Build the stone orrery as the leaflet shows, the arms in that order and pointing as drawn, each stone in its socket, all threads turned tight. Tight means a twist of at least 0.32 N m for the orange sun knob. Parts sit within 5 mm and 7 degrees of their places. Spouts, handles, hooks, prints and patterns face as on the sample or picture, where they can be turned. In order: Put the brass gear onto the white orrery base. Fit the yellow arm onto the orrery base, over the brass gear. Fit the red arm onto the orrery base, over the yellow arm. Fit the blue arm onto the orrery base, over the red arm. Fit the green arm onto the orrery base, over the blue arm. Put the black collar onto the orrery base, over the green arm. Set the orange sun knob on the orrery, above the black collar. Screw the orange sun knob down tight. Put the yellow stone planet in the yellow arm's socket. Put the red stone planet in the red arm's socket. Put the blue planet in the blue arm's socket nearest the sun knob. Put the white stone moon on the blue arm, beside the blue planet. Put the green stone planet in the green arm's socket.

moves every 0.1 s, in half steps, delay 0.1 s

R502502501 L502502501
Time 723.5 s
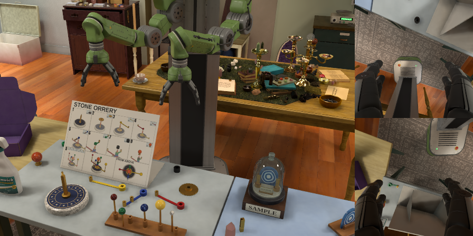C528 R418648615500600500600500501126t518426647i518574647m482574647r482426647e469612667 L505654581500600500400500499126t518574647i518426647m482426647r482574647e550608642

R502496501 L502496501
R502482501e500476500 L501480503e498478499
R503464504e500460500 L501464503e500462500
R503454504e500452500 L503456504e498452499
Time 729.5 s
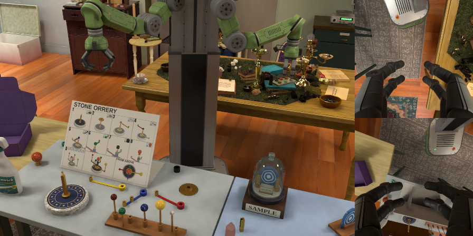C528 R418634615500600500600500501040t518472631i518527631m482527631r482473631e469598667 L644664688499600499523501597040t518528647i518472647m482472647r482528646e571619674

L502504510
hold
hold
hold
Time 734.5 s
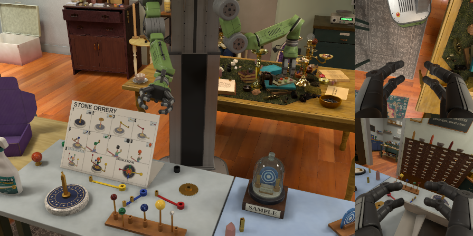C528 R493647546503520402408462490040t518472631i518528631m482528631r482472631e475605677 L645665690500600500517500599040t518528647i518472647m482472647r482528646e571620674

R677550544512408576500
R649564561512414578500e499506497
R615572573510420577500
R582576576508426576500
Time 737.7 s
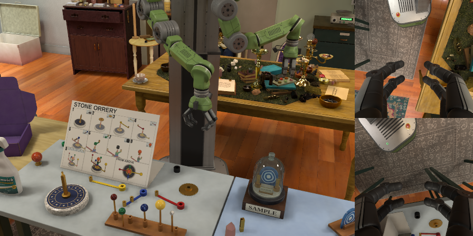C528 R526688585497600496585500448040t518472631i518528631m482528631r482472631e489603650 L645665690500600500517500599040t518528647i518472647m482472647r482528646e571619674

L496500498 B523487509
B532482512
B540477515
B547473518
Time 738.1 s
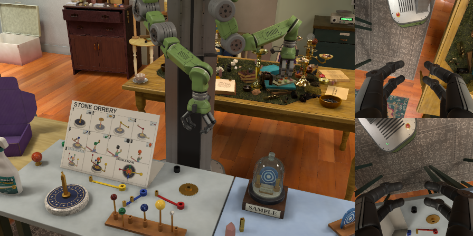C528 R522688572498600495587500451040t518472631i518528631m482528631r482472631e483603636 L637665682500600500513500599040t518528647i518472647m482472647r482528646e564619662

R497504496500500500500 B552471520
B555469521
B557468522
B558468522
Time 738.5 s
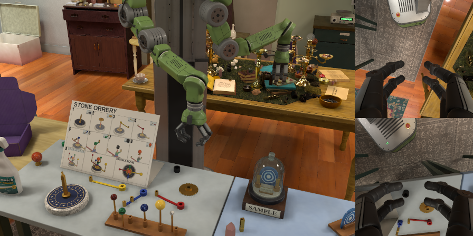C528 R517688548498600495590500457040t518472631i518528631m482528631r482472631e474603609 L625665664500600500507500600040t518528647i518472647m482472647r482528646e554619641

B557469522
B554470521
B549472519
B543475516
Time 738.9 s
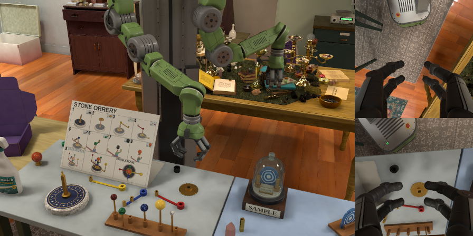C528 R514688523498600495593500463040t518472631i518528631m482528631r482472631e467603582 L614664646500600500501500600040t518528647i518472647m482472647r482528646e544619619

B536479514
B528484511
B519489508
B509495504
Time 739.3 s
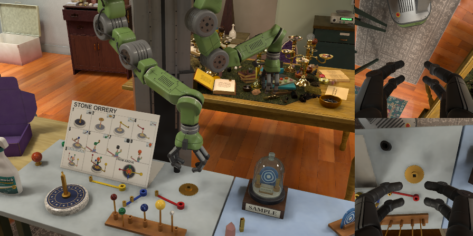C528 R512688510498600495594500466040t518472631i518528631m482528631r482472631e464603568 L608664636500600500497500600040t518528647i518472647m482472647r482528646e540619606

hold
hold
hold
hold
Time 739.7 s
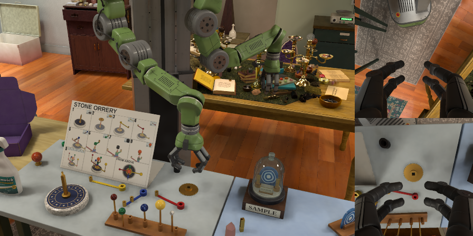C528 R513688510498600495594500466040t518472631i518528631m482528631r482472631e464603567 L609665637500600500497500600040t518528647i518472647m482472647r482528646e540619606

hold
hold
hold
hold
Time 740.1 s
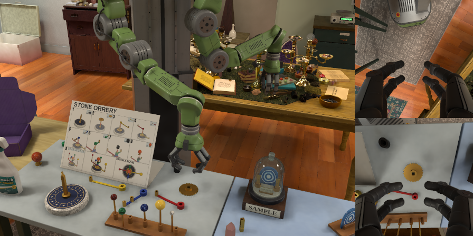C528 R513688509498600495594500466040t518472631i518528631m482528631r482472631e464603567 L608665636500600500497500600040t518528647i518472647m482472647r482528646e540619606

hold
R497522501
R496544495
R495554493
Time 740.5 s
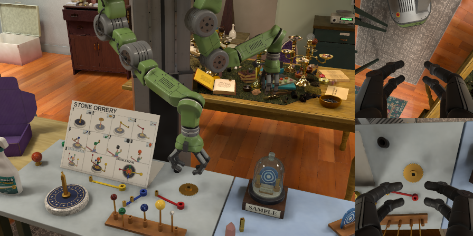C528 R512693509498600495594500466040t518472631i518528631m482528631r482472631e465604565 L609665636500600500497500600040t518528647i518472647m482472647r482528646e540619606

R495554493
R495548497
R496536498
R497520501
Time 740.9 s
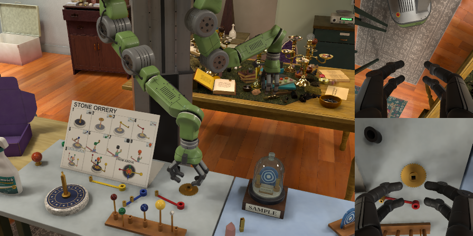C528 R512703508498600495594500466040t518472631i518528631m482528631r482472631e467607563 L609665636500600500497500600040t518528647i518472647m482472647r482528646e540619606

R498506499
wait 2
R497502501
hold
R500510500
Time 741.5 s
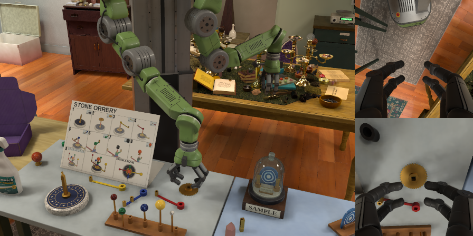C528 R512703508498600495594500466040t518472631i518528631m482528631r482472631e467607563 L609665636500600500497500600040t518528647i518472647m482472647r482528646e540619606

R498524499
R498534499
R498538499
R498534499
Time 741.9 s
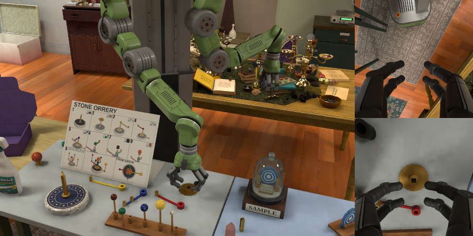C528 R512708508498600495594500466040t518472631i518528631m482528631r482472631e469608560 L609665636500600500497500600040t518528647i518472647m482472647r482528646e540619606

R497528501
R499518502
R499510502
hold
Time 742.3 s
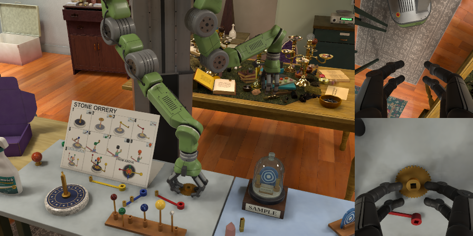C528 R512713508498600495594500466039t518472630i518527630m482528631r482472631e470609559 L609665636500600500497500600040t518528647i518472647m482472647r482528646e540619606

hold
Ri500501501
Rt500505501i500496501m500495500r500505500
hold
Ri500496501m500495500r500505500
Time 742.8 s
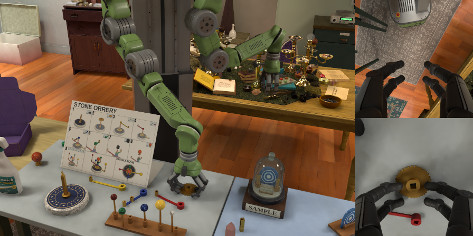C528 R512713508499600495594500466035t518474630i518526630m482526631r482474631e470609559 L609665636500600500497500600040t518528647i518472647m482472647r482528646e540619606

Ri500496501m500495500r500505500
Rt500502501i500496501m500495500r500505500
Ri500496501m500495500r500505500
Rt500503501i500496501m500495500r500505500
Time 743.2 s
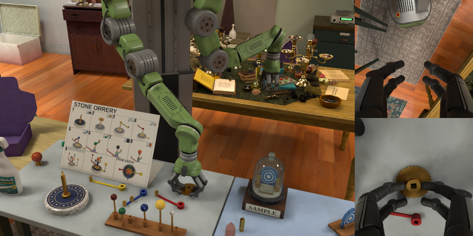C528 R512713508499600495594500466027t518478630i518521630m482520631r482480631e470609559 L609665636500600500497500600040t518528647i518472647m482472647r482528646e540619606

Rt500503500i500500501m500495500r500505500
Rt500504500i500501500m500495500r500505500
R496506503t500499500m500495500r500505500
Rt500498500m500495500r500505500
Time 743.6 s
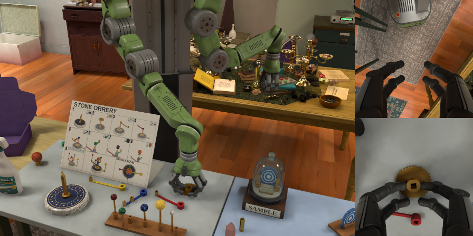C528 R512713508499600495594500466024t518481630i518521630m482514631r482486631e470609559 L609665636500600500497500600040t518528647i518472647m482472647r482528646e540619606

Rm500495500r500505500
Rm500495500r500505500
Rm500495500r500505500
Rt500501501m500497500r500503500
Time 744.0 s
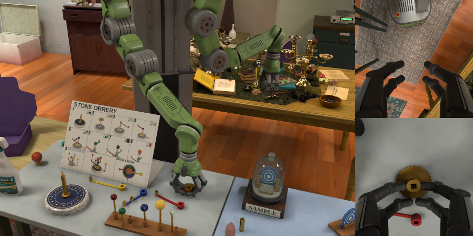C528 R512713508498600495594500466025t518480630i518520630m482508631r482491631e470609559 L609665636500600500497500600040t518528647i518472647m482472647r482528646e540619606

Rt500505499i500495498m500495496r500505496
Rt500509497i500488495m500490492r500510492
Rt500511495i500484492m500486489r500514489
R497498501m500487491r500513491
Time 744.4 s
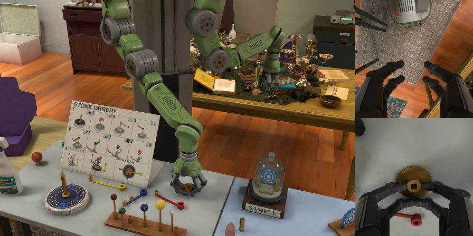C528 R512713508498600495594500466021t518482629i518519629m482506629r482494629e470609559 L609665636500600500497500600040t518528647i518472647m482472647r482528646e540619606

R497490501t500511495i500483492m500485491r500515491
R501480498498502499500t500511495
R500476500500504500500
R488468496500510500500
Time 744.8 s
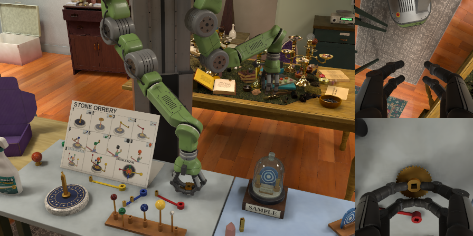C528 R512710508498600495594500465020t518483630i518519630m482506630r482494630e469609560 L609665636500600500497500600040t518528647i518472647m482472647r482528646e540619606

R472460490500518500500
R451456481501528498500
R428456474501534498500
R414456471500538500500
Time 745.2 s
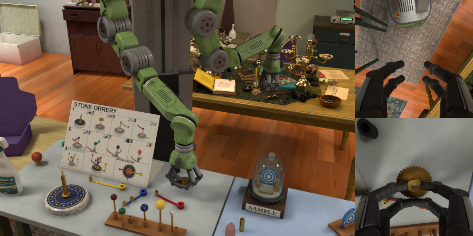C528 R504701505498600495587499450020t518483630i518519630m482506630r482494630e462606564 L609665636500600500497500600040t518528647i518472647m482472647r482528646e540619606

R406458472502540501500
R402462472502540501500
R399464473500538500500
R398468479500538500500
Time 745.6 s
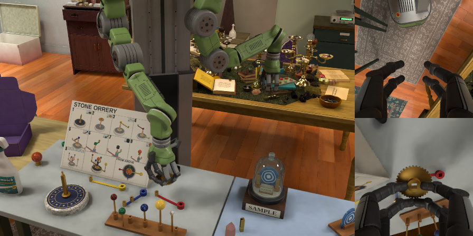C528 R483692499498600497569499427020t518483630i518519630m482506630r482494630e454604567 L608665636500600500497500600040t518528647i518472647m482472647r482528646e540619606

R396470483502540501500
R396472484501538503500
R395472486499538502500
R394476492499540502500
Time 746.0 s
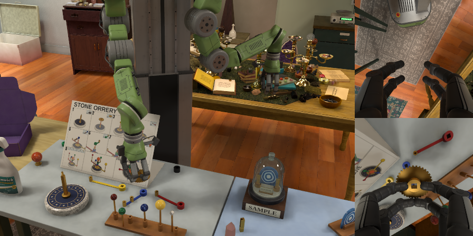C528 R461685495497600498545499411020t518483630i518519630m482506630r482494630e449601569 L608665636500600500497500600040t518528647i518472647m482472647r482528646e540619606

R392478496502540501500
R394478497502540501500
R393478499501540503500
R392482505501542503500
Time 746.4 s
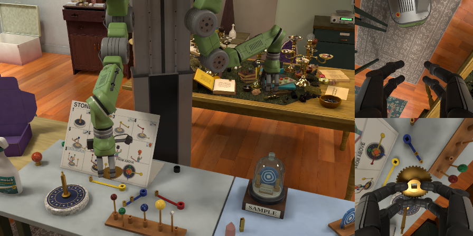C528 R438680494497600500516500401020t518483630i518519630m482506630r482494630e444599568 L608665636500600500497500600040t518528647i518472647m482472647r482528646e540619606

R393482508499544502500
R395484511499544502500
R399488513500542504500
R411498510500540504500
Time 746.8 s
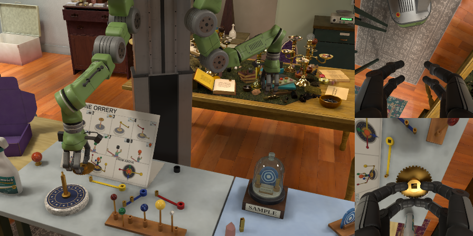C528 R415676496496600501484500401020t518483630i518519630m482506630r482494630e439598567 L608665636500600500497500600040t518528647i518472647m482472647r482528646e540619606

R432514510501534503500
R456518507499524502500
R482510504
hold
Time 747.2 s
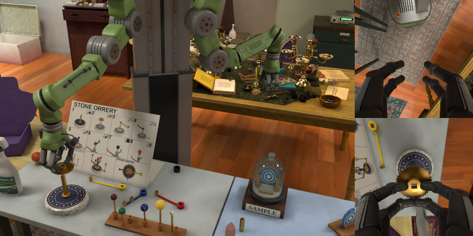C528 R402678498495600502462500407020t518483630i518519630m482506630r482494630e436598565 L608664636500600500497500600040t518528647i518472647m482472647r482528646e540619606

hold
hold
R500500500500500500500
R499502497500492500500
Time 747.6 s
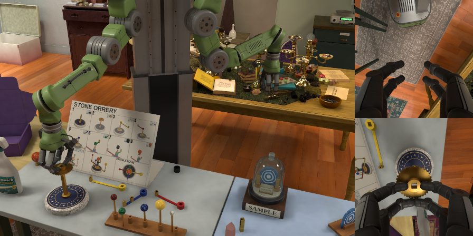C528 R402678498495600501462499407020t518483630i518519630m482506630r482494630e436598565 L608665636500600500497500600040t518528647i518472647m482472647r482528646e540619606

R498504495500480500500
R501508494501474498500
R503512495501478498500
R502516496500488500500
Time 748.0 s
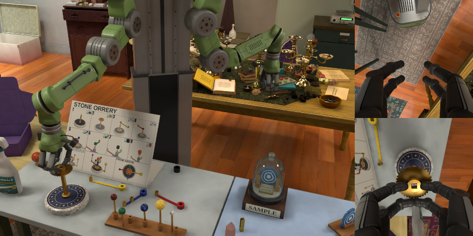C528 R402680496495600502476500403020t518483630i518519630m482506630r482494630e436599563 L608664636500600500497500600040t518528647i518472647m482472647r482528646e540619606

R500522500
R499524502
R499524502
R499526502
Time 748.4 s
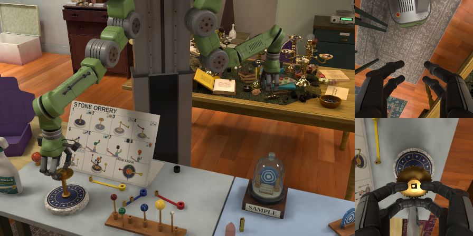C528 R402684496495600501479500402020t518483630i518519630m482506630r482494630e435601562 L608665636500600500497500600040t518528647i518472647m482472647r482528646e540619606

R502534501
R502542501
R502550501
R500552500
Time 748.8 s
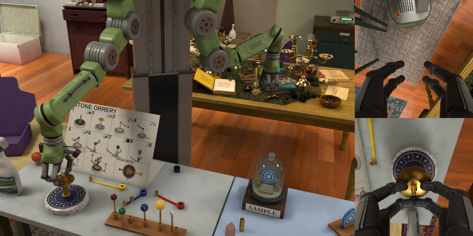C528 R402692496495600502479500402020t518483630i518519630m482506630r482494630e434603560 L608664636500600500497500600040t518528647i518472647m482472647r482528646e540619606

R502550501499498502500
R502538501500498509500
R502518501503500520500
R502502501506500528500
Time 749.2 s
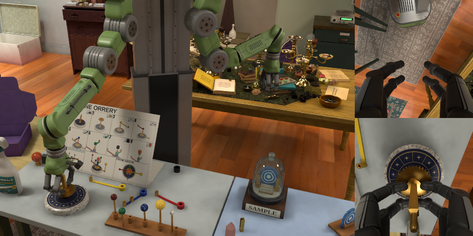C528 R402701496490600502480500402020t518483630i518519630m482506630r482494630e435606558 L608664636500600500497500600040t518528647i518472647m482472647r482528646e540619606

R504498502506500532500
R504500502505500534500
R502504501505500534500
R502508501507500531500
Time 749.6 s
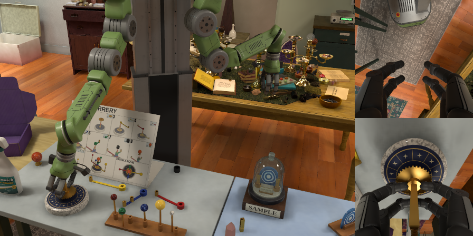C528 R401701496467594507480500402020t518483630i518519630m482506630r482494630e439607558 L608665636500600500497500600040t518528647i518472647m482472647r482528646e540619606

R502508501505500525500
R502508501503500520500
R502508501503500513500
R502506501503500508500
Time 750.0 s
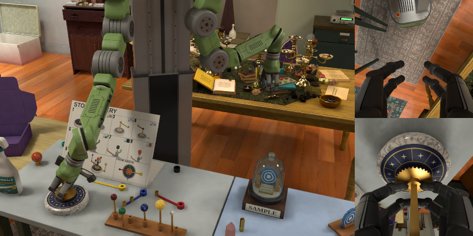C528 R401702496451587510480500402020t518483630i518519630m482506630r482494630e441608555 L608665636500600500497500600040t518528647i518472647m482472647r482528646e540619606

hold
hold
R499506502
hold
Rt500506498i500491497m500492496r500508496
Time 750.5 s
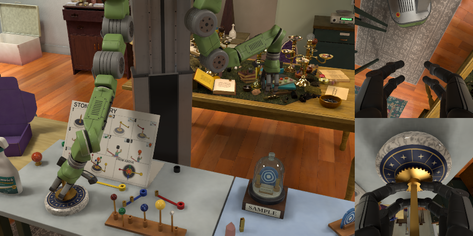C528 R401701496450586510480500402020t518483630i518519630m482506630r482494630e442608554 L608665636500600500497500600040t518528647i518472647m482472647r482528646e540619606

Rt500501500i500499500m500499500r500501500
Rt500499500i500501500m500501500r500499500
Rt500498500i500501500m500502500r500498500
Rt500498500i500502500m500502500r500498500
